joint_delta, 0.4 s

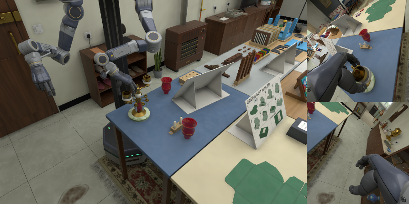R joints 74 32 -47 99 49 -90 -34, 435 -387 307, 1 1 -100, 93 38 1, 60, tips 15 9 124, 24 84 125, 6 84 125, -10 40 66, -21 39 59. L joints -5 64 -87 66 45 -113 145, 454 8 244, 0 0 -100, -24 -97 0, 60, tips 15 -9 124, 24 -84 126, 7 -85 125, -10 -40 66, -21 -39 59. Torso joints 786. Base. Camera 1386 -27 917, -76 16 -63, 20 98 0

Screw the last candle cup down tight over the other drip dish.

R500500500500500500500501t499500500i500500500m500501500r500500500l501500499 L506501494510496503492469t500489500i500513500m500513500r500500500l501500499
